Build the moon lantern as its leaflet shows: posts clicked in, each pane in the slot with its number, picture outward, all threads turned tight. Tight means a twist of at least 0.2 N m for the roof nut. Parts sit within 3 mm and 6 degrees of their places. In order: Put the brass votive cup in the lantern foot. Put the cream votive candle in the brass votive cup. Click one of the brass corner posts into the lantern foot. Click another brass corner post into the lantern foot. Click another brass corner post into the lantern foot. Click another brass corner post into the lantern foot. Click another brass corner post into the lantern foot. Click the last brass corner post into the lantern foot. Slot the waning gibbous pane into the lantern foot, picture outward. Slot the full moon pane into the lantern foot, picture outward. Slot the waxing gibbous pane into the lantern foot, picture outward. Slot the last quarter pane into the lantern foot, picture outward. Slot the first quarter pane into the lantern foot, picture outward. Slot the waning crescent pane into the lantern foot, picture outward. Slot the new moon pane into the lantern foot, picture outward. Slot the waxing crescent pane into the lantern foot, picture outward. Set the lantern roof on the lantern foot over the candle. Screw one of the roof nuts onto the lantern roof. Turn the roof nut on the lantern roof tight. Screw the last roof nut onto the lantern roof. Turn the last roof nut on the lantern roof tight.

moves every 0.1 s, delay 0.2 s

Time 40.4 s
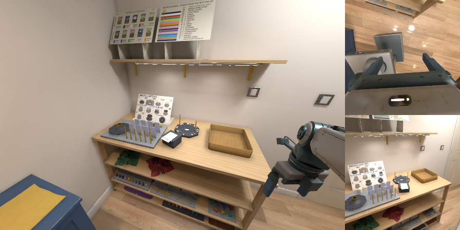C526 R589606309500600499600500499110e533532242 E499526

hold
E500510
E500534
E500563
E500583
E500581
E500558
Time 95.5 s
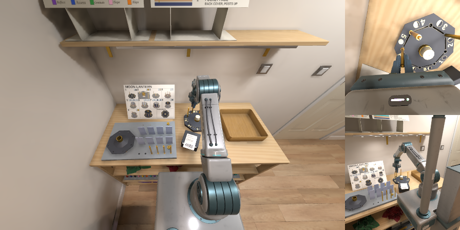C549 R543682429499600499551500414009e533580354 E499549

R500509500
R500512500
R500514499
R500500500
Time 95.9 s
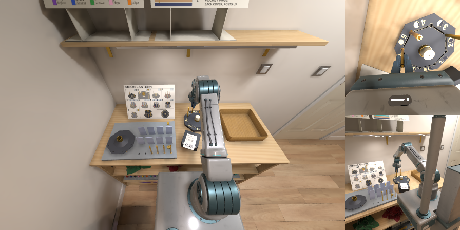C549 R543683429499600499551500414009e533580354 E499549

hold
hold
hold
hold
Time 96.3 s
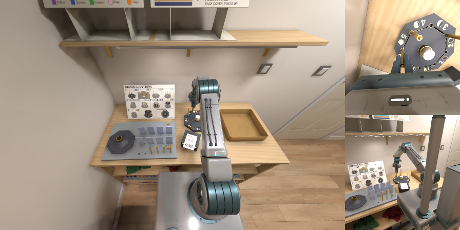C549 R543683429499600499551500414009e533580353 E499549

hold
R500500500500500500517
hold
hold
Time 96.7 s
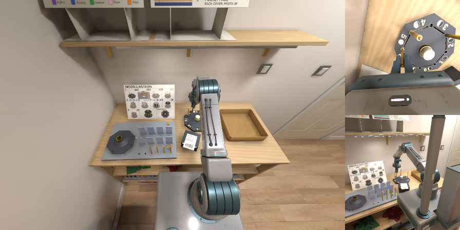C549 R543683429499600499551500414026e533580353 E499549

hold
R500494499
R500480499
R495466494
R486456484
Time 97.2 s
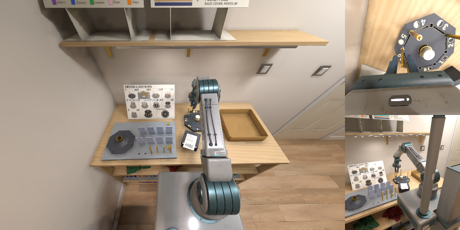C549 R543681429499600499551500414026e533578352 E499549

R475459470
R466471458
R460485451500500500508
R457493449
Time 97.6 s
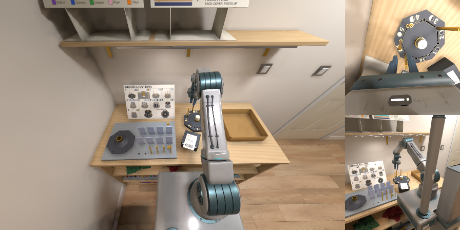C549 R534664418499600500551500414026e527561343 E499549

R456496448
R456497448499501500500
R456497448
R456497448
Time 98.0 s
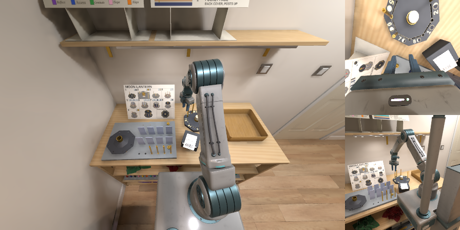C549 R518662400499600500551500414034e518547329 E499549

R456497448
R456497448
R456497448
R456496447
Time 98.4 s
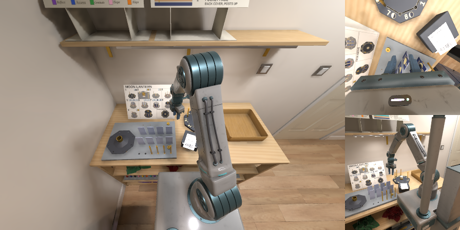C549 R499661379500600500551500414034e510539316 E499549

R456496447
R455497448
R456498449
R458500450
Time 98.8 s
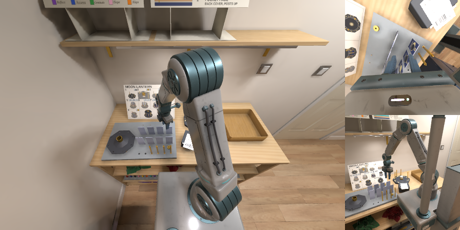C549 R478659355500600500551500414034e504534303 E499549

R462505455
R470515465
R480522477
R490524488
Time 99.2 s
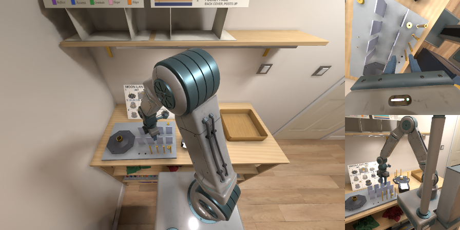C549 R464660339500600500551499414034e497533296 E499549

R496519496
hold
hold
R501499500
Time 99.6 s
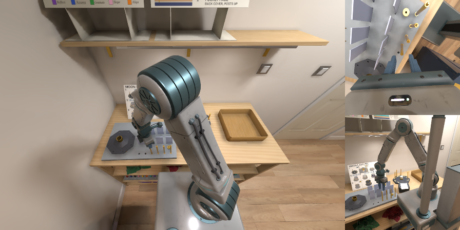C549 R460669334500600499551499414034e492536298 E499549

R501500500
R500505500
R500515500
R500523500
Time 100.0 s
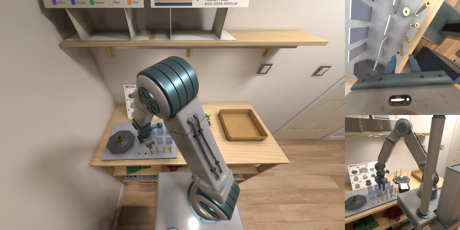C549 R460669334500600499551499414034e492537299 E499549

R501527500
R501525501
R500521500
R500514500
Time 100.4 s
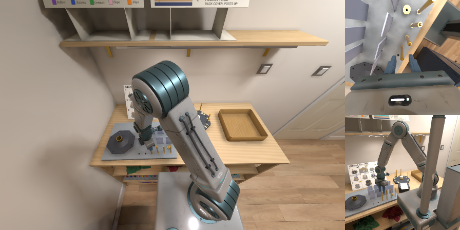C549 R460679334500600499551499414034e487542304 E499549

hold
R500501500
hold
R500500500500500500466
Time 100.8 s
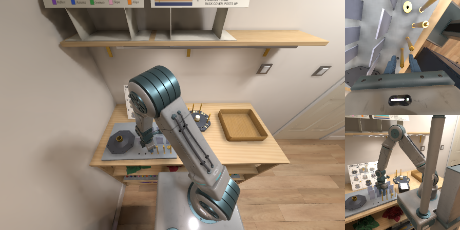C549 R460683334500600499551499414034e485544306 E499549

hold
hold
hold
hold
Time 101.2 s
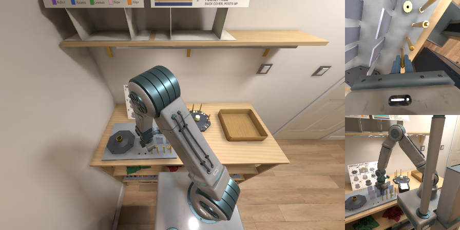C549 R460683334500600499551499414009e485544306 E499549

hold
R500486500
R500471500
R500452499
R501441499
R506435504
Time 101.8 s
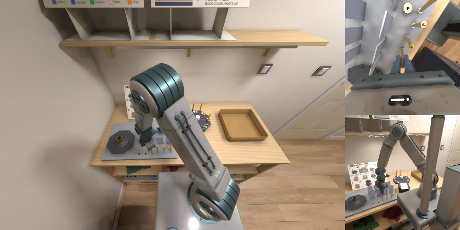C549 R460676334500600499551499414009e490538300 E499549

R514438509
R529452522
R542470533
R551488540
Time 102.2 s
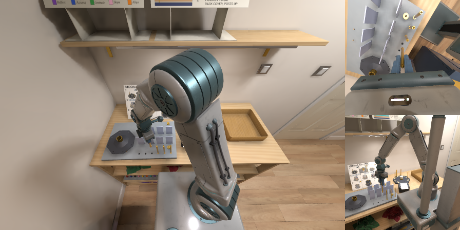C549 R464650337500600500551500414009e505528289 E499549

R554500542
R555507542500500500500
R555509542
R554510541
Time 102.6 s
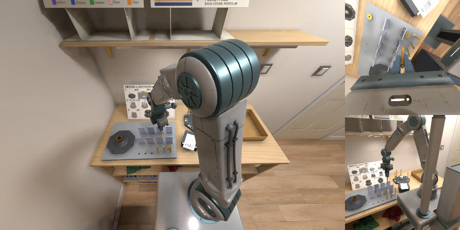C549 R487647354500600499551499414009e512528295 E499549

R554509541
R554509541
R554509542
R554509541
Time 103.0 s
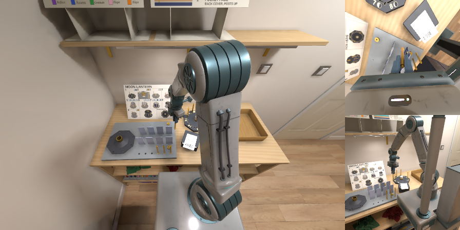C549 R507650368499600498551499414009e516532307 E499549

R554509541
R554509541
R554510541
R554510541
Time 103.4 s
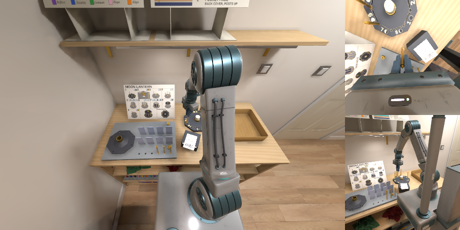C549 R529654385499600498551499414009e523539321 E499549

R553509541
R553510541
R552513539
R546520535
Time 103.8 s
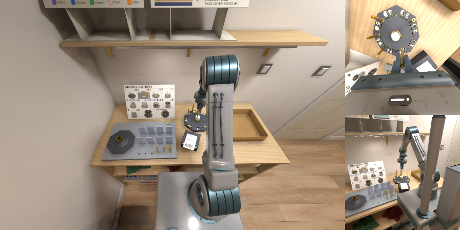C549 R554659404499600498550499414009e533551334 E499549

R537527529
R524532520501499499500
R513532511
R504525504
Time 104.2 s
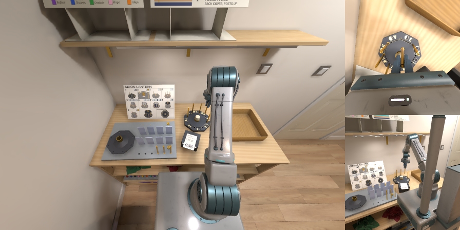C549 R570668414498600498550500413009e543566345 E499549

R500517501500500500500
R499509500
hold
hold
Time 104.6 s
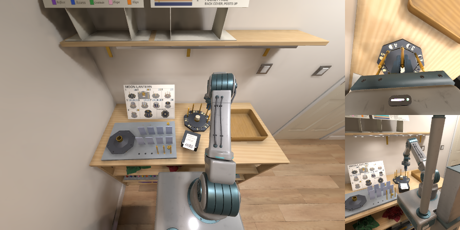C549 R572677416499600499551500414009e544571348 E499549

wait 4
R500501500
R500503501
R500505501
R500505500
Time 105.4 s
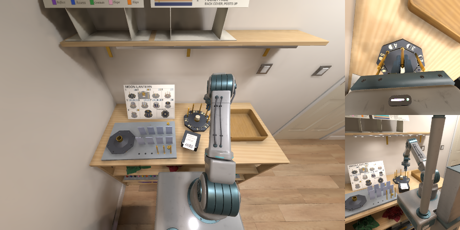C549 R572678416499600499551500414009e544571348 E499549

R500505499
R500505499
R500506500
R500506500
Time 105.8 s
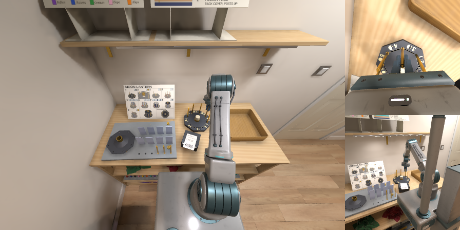C549 R572680416499600499551500414009e544573349 E499549

R500506500
R500505500
R500505500
R500507500
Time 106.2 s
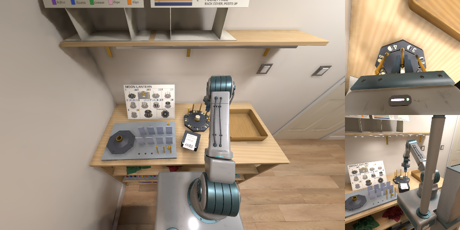C549 R572683417499600499551500414009e544574350 E499549

R500509500
R500511500
R500500501
R500500500
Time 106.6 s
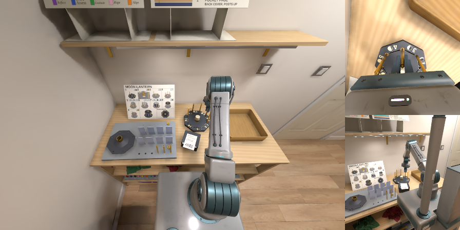C549 R572683417499600499551500414009e545574350 E499549

hold
hold
hold
hold
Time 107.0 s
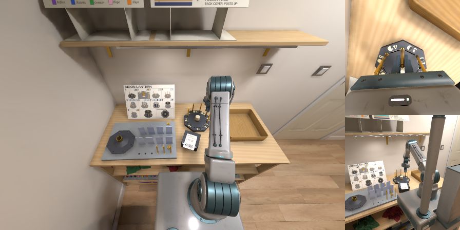C549 R572683417499600499551500414009e544574350 E499549

R500500500500500500517
hold
hold
hold
R500499500
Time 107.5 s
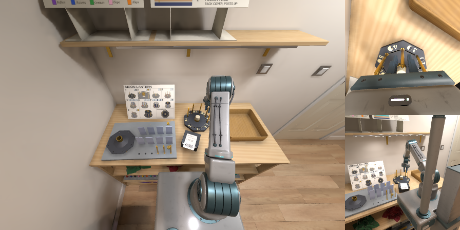C549 R572683417499600499551500414026e544574350 E499549

R500490500
R499477499
R491464492
R480460482
R468467472
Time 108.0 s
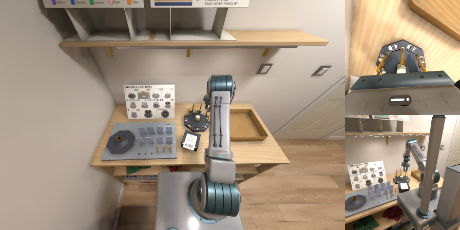C549 R571677416499600499551500414026e543568347 E499549

R458481464500500500508
R453491459
R451495458
R451495458
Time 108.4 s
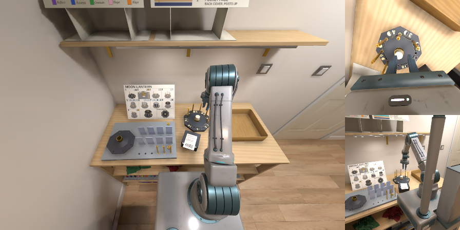C549 R554665402499600500551500414034e533552336 E499549

R451496459
R452496459
R452496459
R452496459
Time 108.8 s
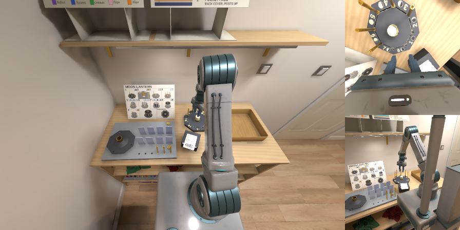C549 R537663388500600500551500414034e523542324 E499549

R451496458
R451496458
R451495458
R451495459
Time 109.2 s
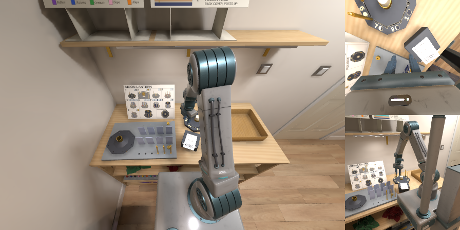C549 R514661369500600499551500414034e515535312 E499549

R451496459
R451496458
R451496458
R453498460
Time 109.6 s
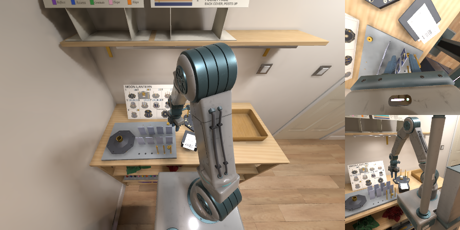C549 R496660355500600499551499414034e508531301 E499549

R456502462
R464510469
R473519477
R484523488
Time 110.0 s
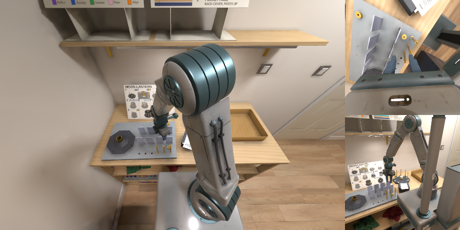C549 R477660339500600500551499414034e502530293 E499549

R493521495
R498513498500501501500
hold
R501501500
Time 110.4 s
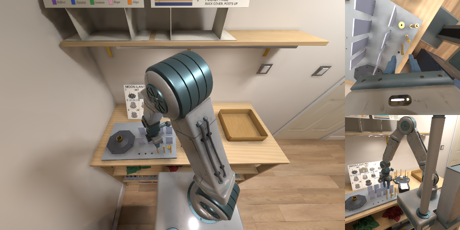C549 R471668334501600499551499414034e496534297 E499549

hold
hold
R500508500
R500519500
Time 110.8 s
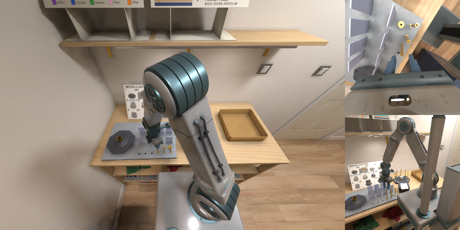C549 R471669334500600499551500414034e496534297 E499549

R500527501500500499500
R500528501
R500524500
R500518500
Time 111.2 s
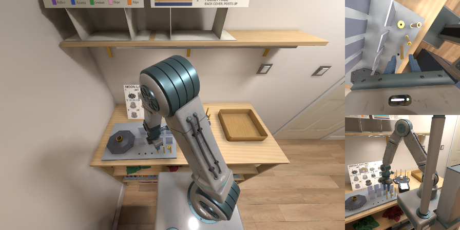C549 R471677334501600499551499414034e490539303 E499549

R500510500
hold
hold
R501500500500500500466
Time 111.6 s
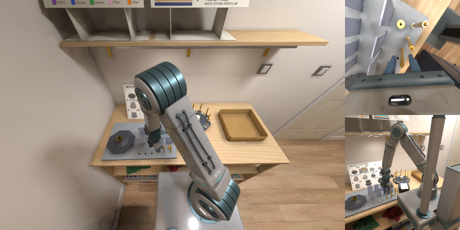C549 R471683334501600499551499414034e488542306 E499549

hold
R500500500
hold
hold
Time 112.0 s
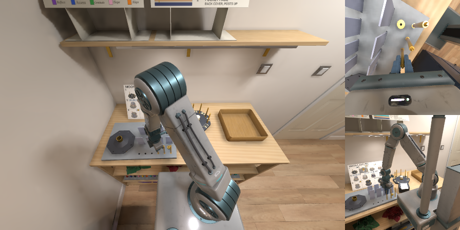C549 R471683334500600499551499414009e488542306 E499549

hold
R500487500
R500472500
R501455500
R503444502
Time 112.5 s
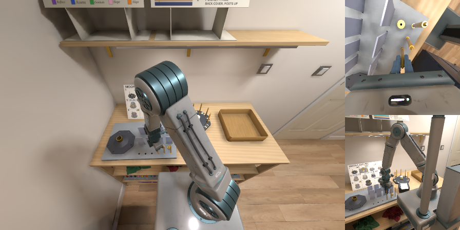C549 R471678334501600499551499414009e491539303 E499549

R507440512
R514443523
R522455537
R528467546
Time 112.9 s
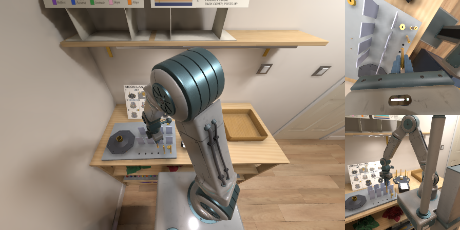C549 R474655339501600500551499414009e504529291 E499549

R533479552
R536488555500500501500
R538496555
R539501554
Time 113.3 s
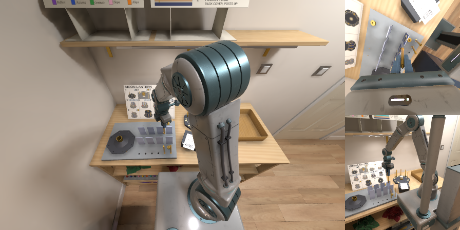C549 R487645359500600499551499414009e509529296 E499549

R541504552
R543506550
R545510547
R546516544
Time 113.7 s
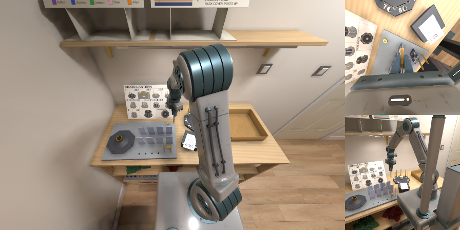C549 R507647382499600499551499414009e511535310 E499549

R545524540501500499500
R543532534
R536539524
R527542516
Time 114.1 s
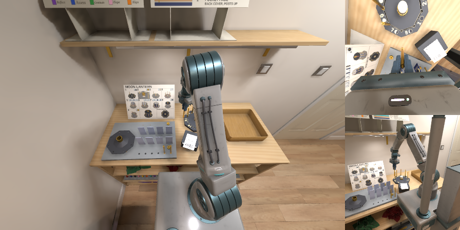C549 R523656396499600499550499414009e516545326 E499549

R515540508
R506534504
R502525501
R500517500500499500500
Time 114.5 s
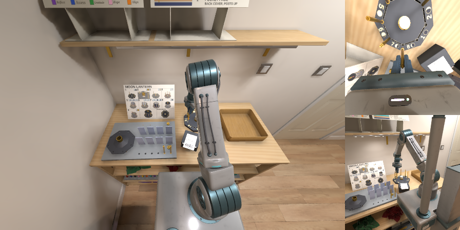C549 R531672400499600499550499414009e519554336 E499549

R500509499
hold
hold
hold
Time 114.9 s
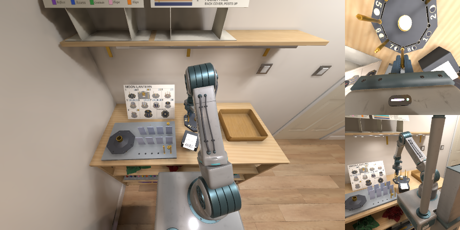C549 R531677400499600499551499414009e519556338 E499549

hold
R500501500
R501502499
R501504499
R500505499
R500505500
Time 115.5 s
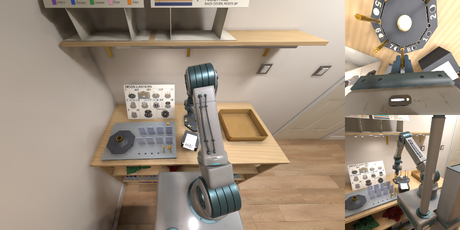C549 R531678400499600499551499414009e519557339 E499549

R500505500
R501506500
R500506500
R500505500
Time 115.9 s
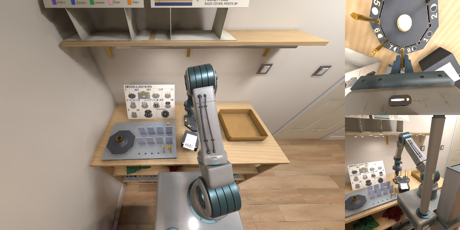C549 R531680400499600499551500414009e519558340 E499549

R500505500
R500505500
R500506500
R500506500
